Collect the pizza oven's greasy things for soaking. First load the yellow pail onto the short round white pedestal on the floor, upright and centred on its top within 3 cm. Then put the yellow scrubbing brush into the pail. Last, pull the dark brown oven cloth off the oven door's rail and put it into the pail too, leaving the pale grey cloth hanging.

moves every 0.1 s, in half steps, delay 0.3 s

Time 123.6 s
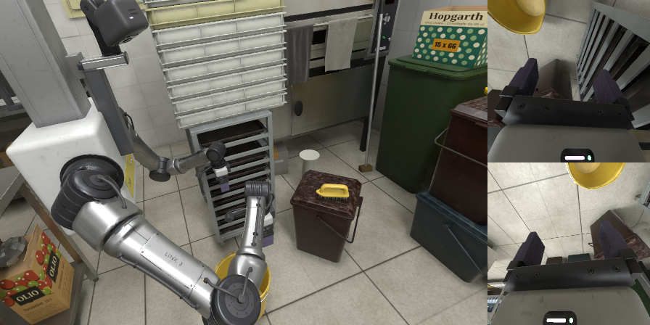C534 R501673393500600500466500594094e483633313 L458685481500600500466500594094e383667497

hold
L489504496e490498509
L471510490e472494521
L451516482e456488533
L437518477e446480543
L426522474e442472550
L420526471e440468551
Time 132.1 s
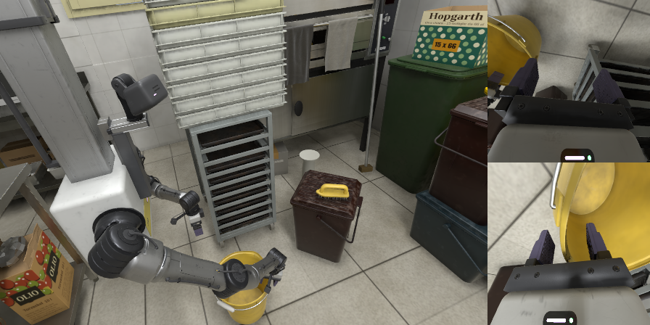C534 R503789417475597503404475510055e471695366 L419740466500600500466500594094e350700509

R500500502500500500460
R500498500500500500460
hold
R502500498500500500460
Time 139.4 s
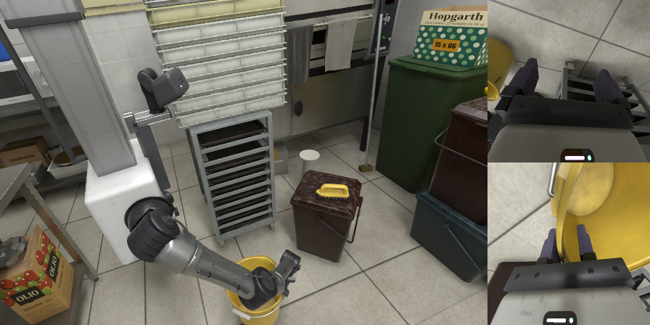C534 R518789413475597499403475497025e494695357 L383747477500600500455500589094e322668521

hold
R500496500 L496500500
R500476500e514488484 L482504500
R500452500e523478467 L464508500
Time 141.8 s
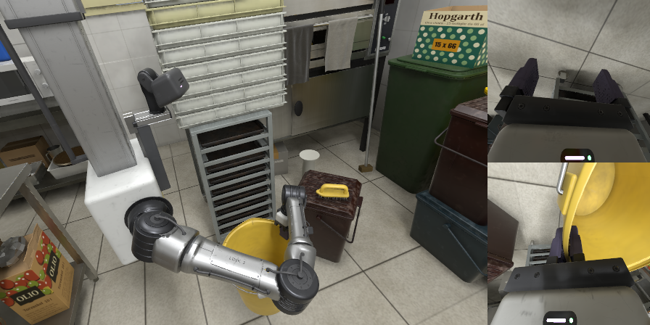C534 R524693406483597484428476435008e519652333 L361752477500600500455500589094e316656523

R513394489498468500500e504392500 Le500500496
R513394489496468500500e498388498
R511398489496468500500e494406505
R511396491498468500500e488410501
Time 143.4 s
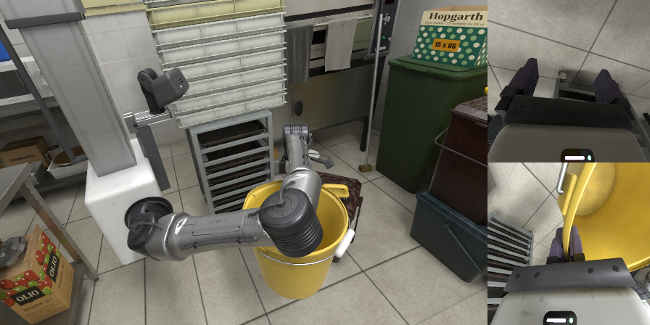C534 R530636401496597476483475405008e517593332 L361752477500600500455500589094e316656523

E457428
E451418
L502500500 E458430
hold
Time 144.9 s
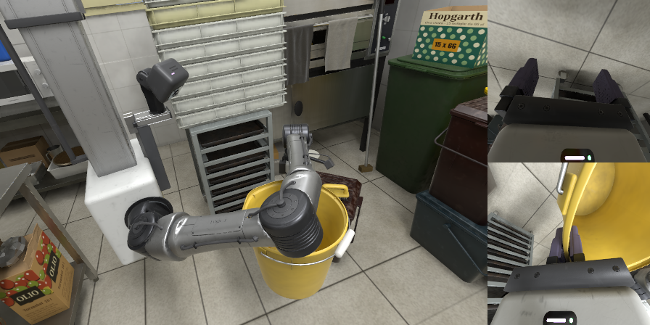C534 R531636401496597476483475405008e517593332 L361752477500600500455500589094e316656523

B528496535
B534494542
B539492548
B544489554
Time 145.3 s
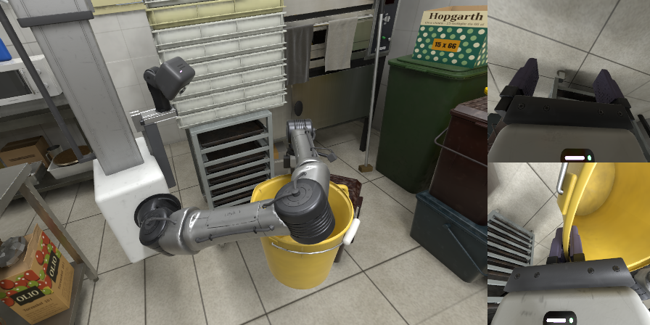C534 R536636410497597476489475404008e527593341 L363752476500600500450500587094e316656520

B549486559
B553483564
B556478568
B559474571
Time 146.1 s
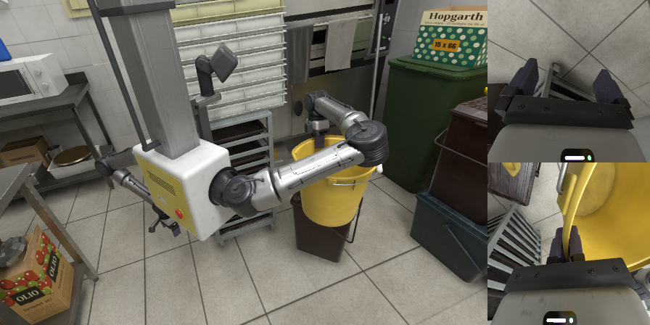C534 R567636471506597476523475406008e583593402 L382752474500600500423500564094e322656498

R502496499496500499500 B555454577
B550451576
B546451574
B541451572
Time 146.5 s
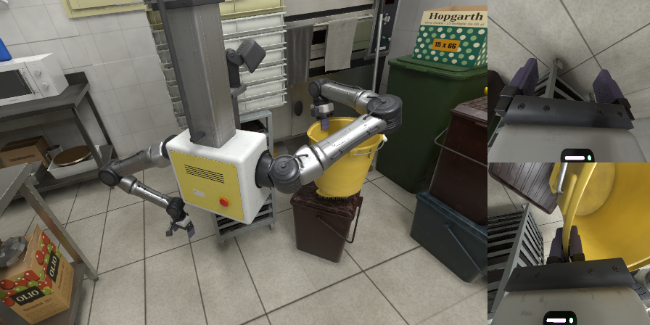C534 R582636509511597478544475414008e613593446 L401752468500600500410500544094e337656479

R498500499496500498500 B536451569
B531453564
B525456559
B521460554
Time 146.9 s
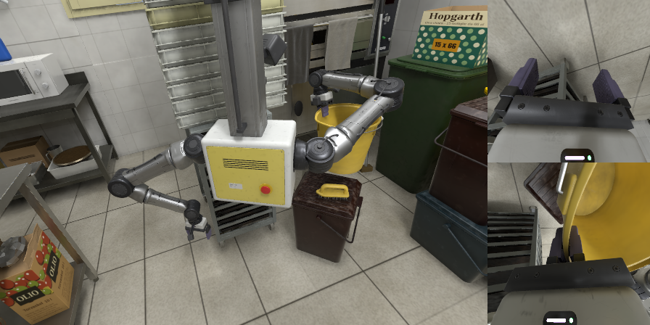C534 R590635542516597481563475426008e634593487 L423752462500600500403500523094e358656456

B517464549
R496498499 B513468543
B510473536
B507479528
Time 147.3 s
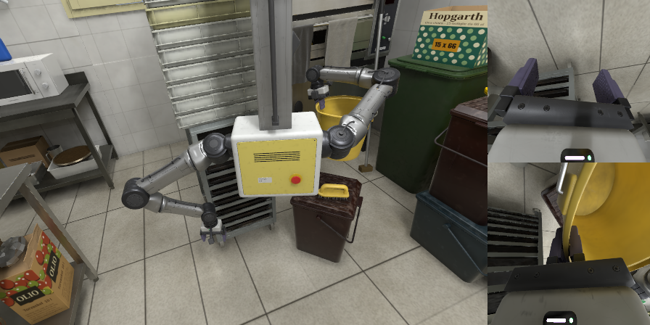C534 R592635564519597484575475439008e645594519 L443752455500600500400500505094e379656438

B505484521
B503490514
R497498500499500496500 B502495506
B501497504
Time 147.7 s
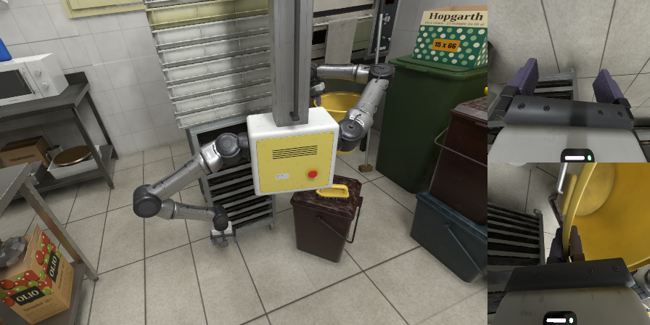C534 R591635575520597486581475447008e648594536 L454752450500600500400500494094e394656426

B501494509
B503488517
B505481525
B506475532
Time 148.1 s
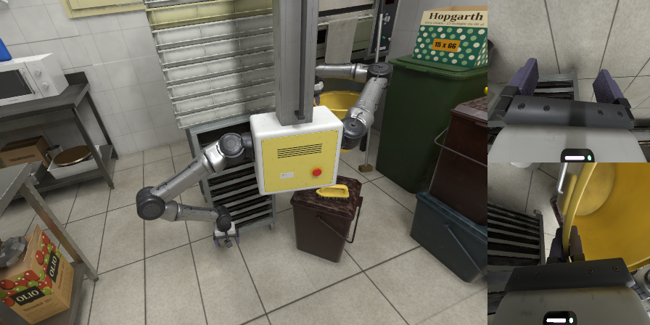C534 R590635579521597487583475450008e649593541 L457752449500600500400500491094e398656423

B507469539
R503496500499500496500 B507463546
B506458553
R504498500 B505452558
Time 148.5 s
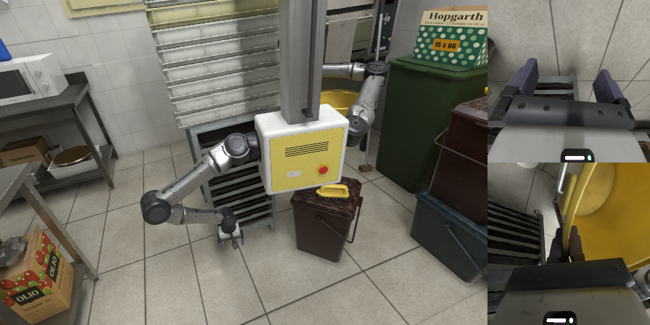C534 R588636584522597488586475456008e650593551 L465752445500600500401500484094e407656416

B504447563
B502442567
B498438571
B495434574
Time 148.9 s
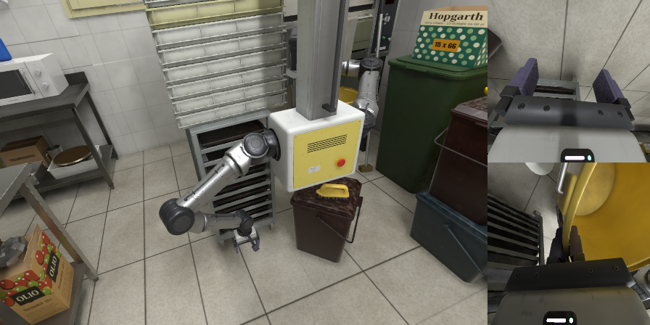C534 R584636595524597492592475470008e651593573 L485751439500600500405500468094e433656401

B491432576
B487431578
B483431579
R500496502499500496500 B478432578
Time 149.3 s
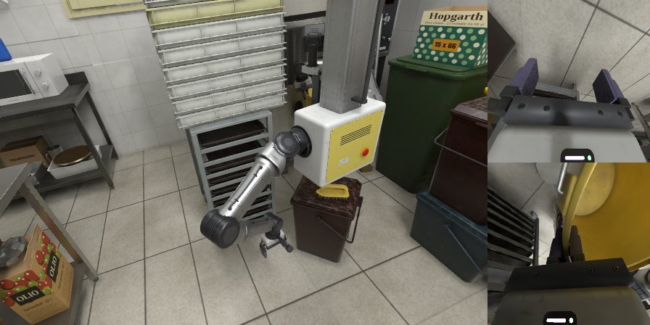C534 R581636607525597498596475491008e651593598 L517752433500600500414500449094e475656384

B474434577
B471437576
B469442574
B468447571
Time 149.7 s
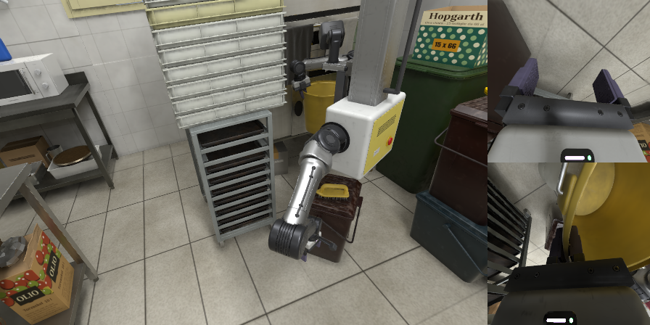C534 R579635612525597503596475514008e649593620 L559752428500600500429500430094e529656370

R498498500500500498500 B468452567
R498498502 B468458562
B469464557
B471469551
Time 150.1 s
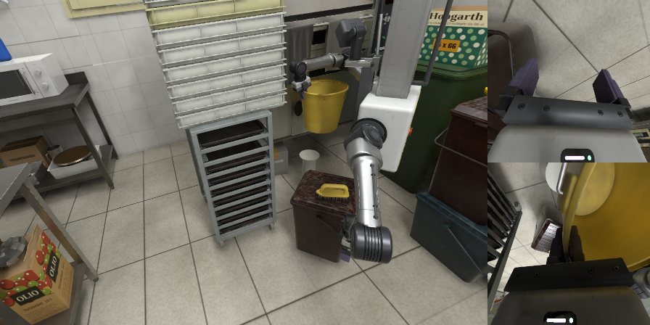C534 R579635611524597508591475533008e645593634 L596752426500600500444500417094e584656363

B474475545
R498496499501502496500 B477480538
B481484531
R496496500503500497500 B486488524
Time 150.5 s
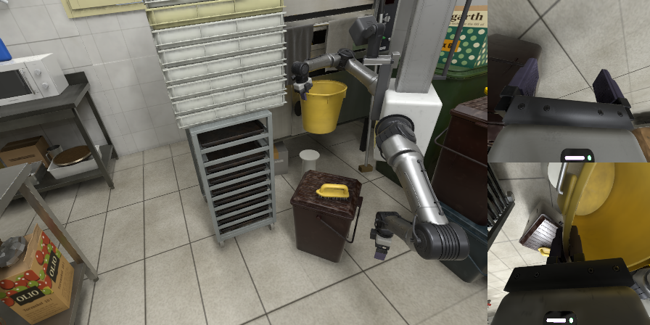C534 R580636604521597512583476551008e641594640 L634752427500600500462500407094e628656362

B490492517
B495496509
R497498501504500497500
hold
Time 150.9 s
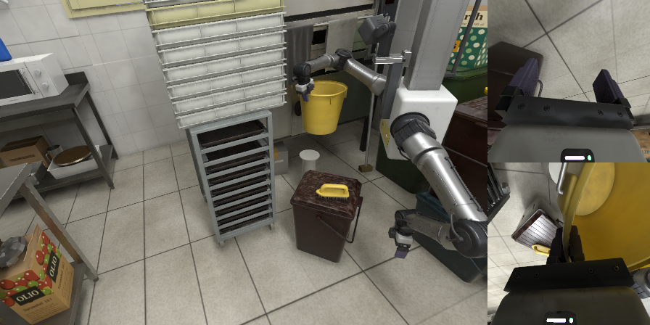C534 R581636599520597514577475558008e637594640 L652752428500600500471500404094e653656363

hold
R500496500
R502498501504500497500
R502498501
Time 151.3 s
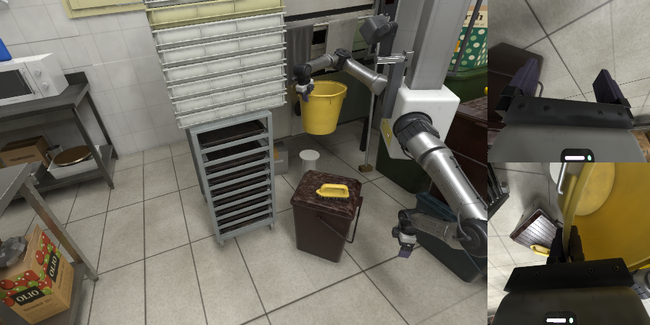C534 R581636598520597515576475559008e637594640 L654752428500600500473500404094e656656363

hold
hold
R497520496502492496500
R497546494502484496500
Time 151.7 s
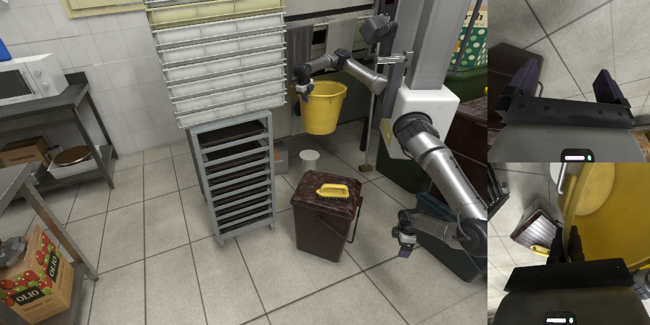C534 R581636598520597515576475559008e637594640 L654752428500600500473500404094e656656363

R496568491502478496500
R495578488502474496500e483534502
R497588485504470497500e479534498
R497594485504470497500e479536498
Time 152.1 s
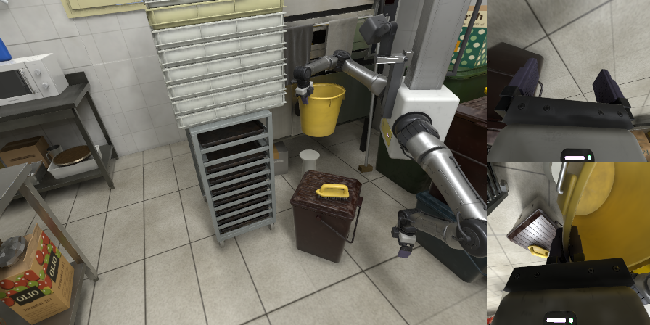C534 R580641597519597516572475564008e636596640 L654752428500600500473500404094e656656363

R498592487502474496500e480538499
R499584493503478495500e481534497
R500572500505484496500e488532501
R501560503504492497500e491528500
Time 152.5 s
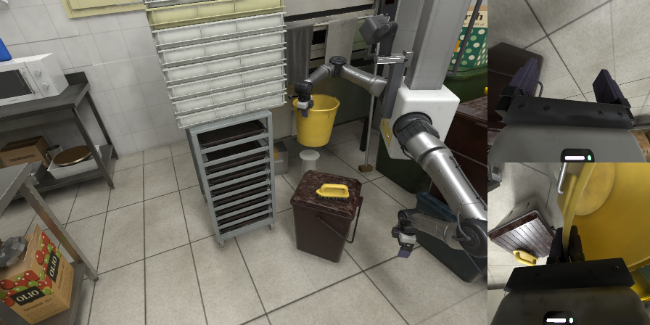C534 R579660594514597520556476579008e632605641 L654752428500600500473500404094e656656363

R501550503e490522497
R499544502e490518497 L499500502
R499536502e492518498
R500528500e496512500
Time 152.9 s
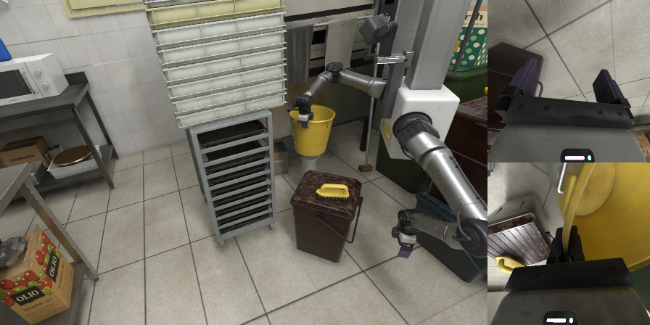C534 R579676593512597521546476586008e629613641 L654752428500600500473500404094e656656363

R500522500e493506496
R499520502502500501534e496504498
R499512502
hold
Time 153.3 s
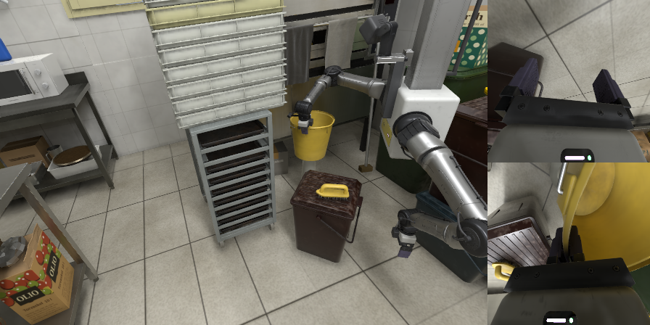C534 R579686593512597521545476586008e628617640 L654752428500600500473500404094e656656363

hold
hold
hold
hold
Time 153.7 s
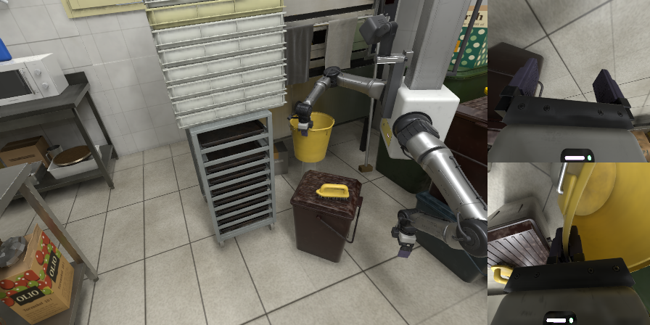C534 R579689593511597521545476586008e627618640 L654752428500600500473500404094e656656363

hold
hold
hold
R497476496
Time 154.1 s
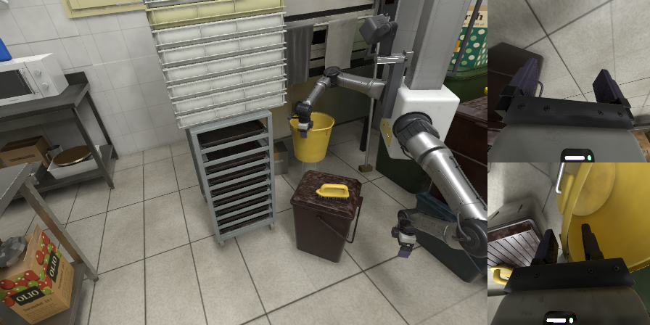C534 R579689594511597522545475586042e627618640 L654752428500600500473500404094e656656363

R495452488
R494432474
R495428459498498499518
R502438433496496503500e476464473
R512460414495494502500e466472466
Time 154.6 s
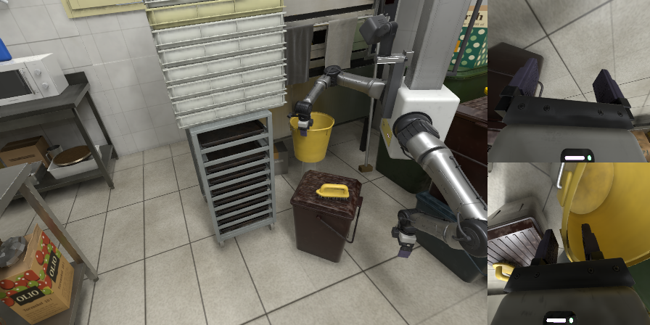C534 R579686593511597522545476586042e627616639 L654752428500600500473500404094e656656363

R519488401495492502500e456488459
R522510399494492503500e452504454
R525520398492492502500e451510451
R525522398492492502500
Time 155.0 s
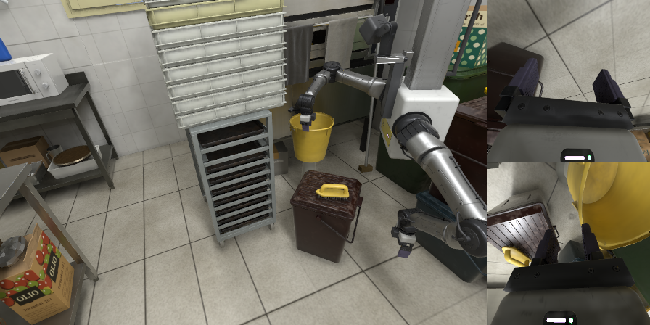C534 R579672581510597520544478587042e622609634 L654752428500600500473500404094e656656363

R527522399492492502500
R527522399492492502500
R527522399492492502500
R527522399492492502500e454516428
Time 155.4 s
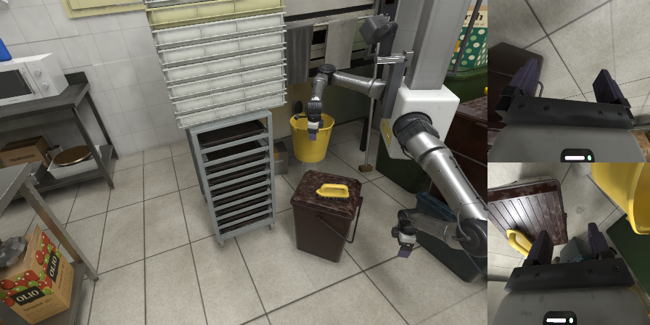C534 R584674559507598516539482591060e611610623 L654752428500600500473500404094e656656363

R528522400492492502500e457518423
R528522400492492502500e461520420
R528522400490492502500e465522416
R528520401492494502500
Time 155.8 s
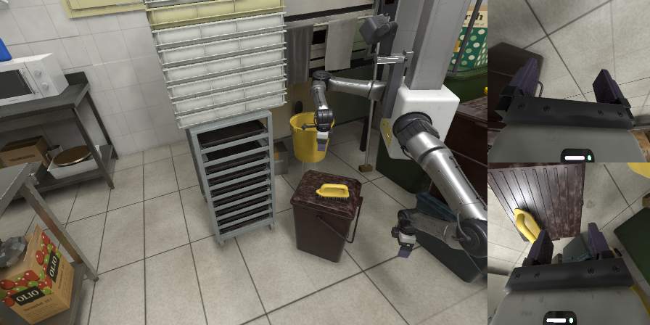C534 R591679534504599510533489594060e600614608 L654752428500600500473500404094e656656363

R527520406492494502500
R525518414492492502500
R521514432495494502500
R516510449496496500500
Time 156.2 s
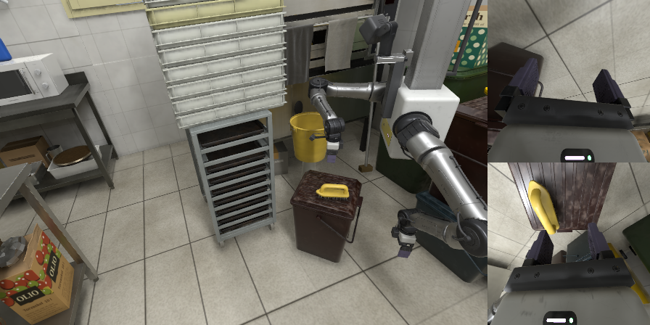C534 R597684512501600505528495596060e593618589 L654752428500600500473500404094e656656363

R508506472
R502502492
hold
hold
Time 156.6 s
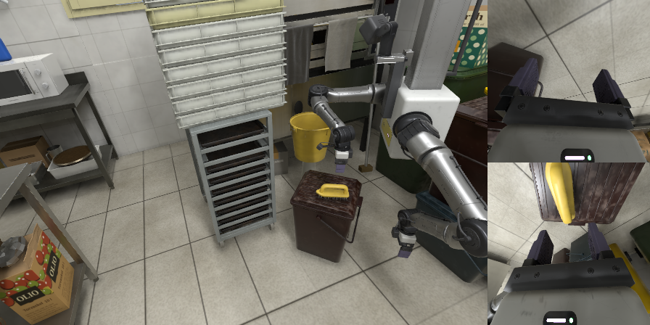C534 R602687497500600501523499597060e590623575 L654752428500600500473500404094e656656363

R500522500500500500495
R501544498
R502562496499498502500
R502572496
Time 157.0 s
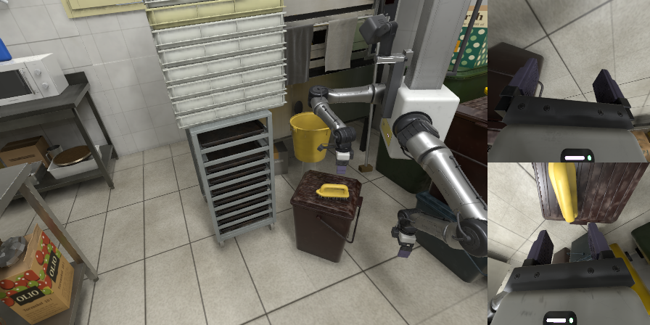C534 R602687496500600500523500597060e590623574 L654752428500600500473500404094e656656363

R501576498
R500572500
R500566500
R500560500e503528490
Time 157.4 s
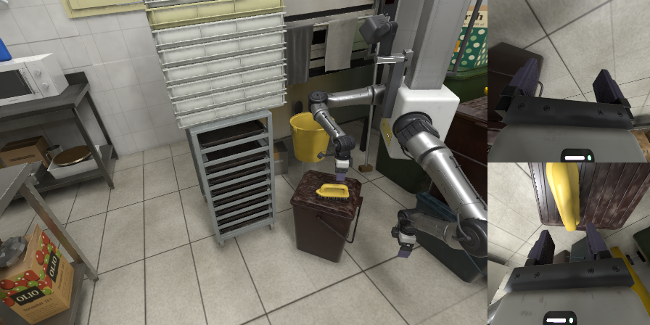C534 R602700495500600500522500597055e590631573 L654752428500600500473500404094e656656363

R500548500e503524490
R500536500
R500518500
R500506500
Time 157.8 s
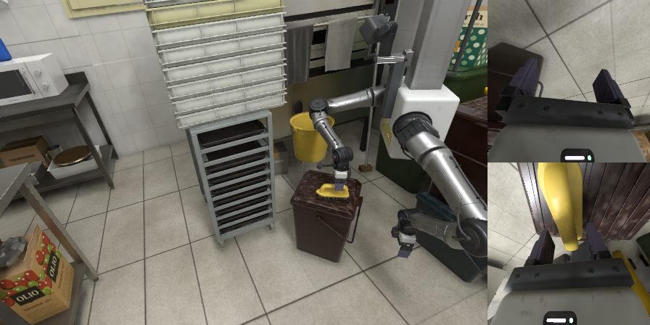C534 R602715495500600500522500597055e590640571 L654752428500600500473500404094e656656363

hold
hold
R500498500500500500460
R500498500500500500460
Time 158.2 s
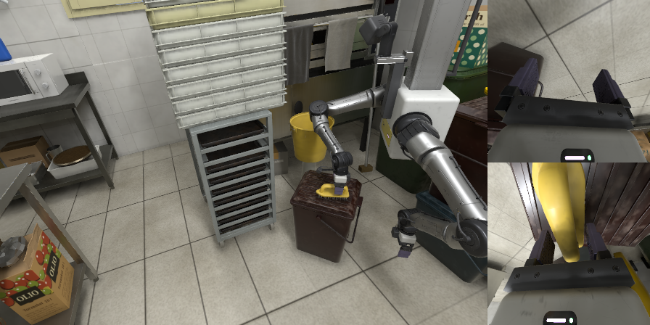C534 R602720495500600500522500597055e591643570 L654752428500600500473500404094e656656363

R500500500500500500460
hold
R500500500500500500460
R500500500500500500460
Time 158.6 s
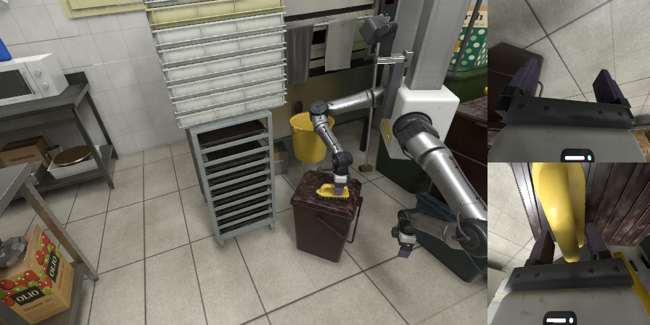C534 R602720495500600500522500597055e591643570 L654752428500600500473500404094e656656363

R500500500500500500466
hold
R500496500
R499474502
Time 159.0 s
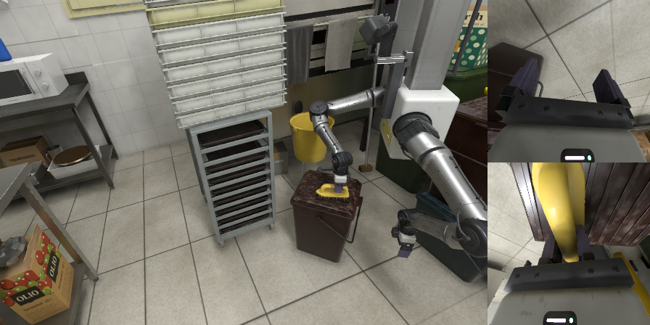C534 R602720495500600500522500597026e591643570 L654752428500600500473500404094e656656363

R498448504
R495426509500504500500
R492412519500508500500
R488410539500514500500
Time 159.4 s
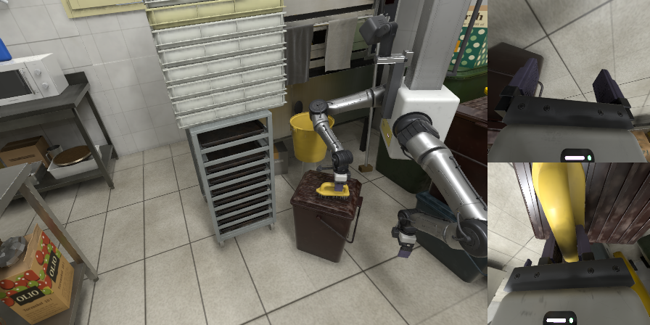C534 R602716495500600500522500597025e591642570 L654752428500600500473500404094e656656363

R482416559500522500500
R477426574501530498500
R474436583501534498500e523448589
R471444589500534500500
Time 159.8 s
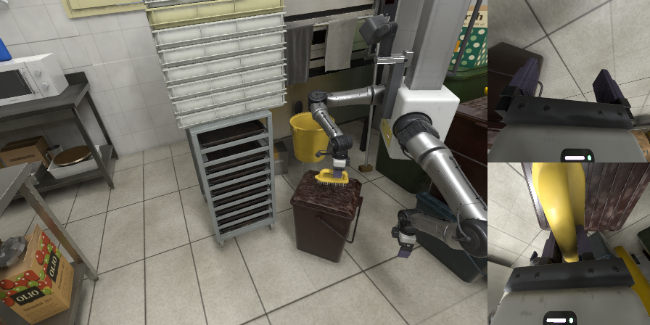C534 R600700499499600499528501596025e590631578 L654752428500600500473500404094e656656363

R470448591502536501500
R470450591502538501500
R472452591501538498500
R471450593500536500500
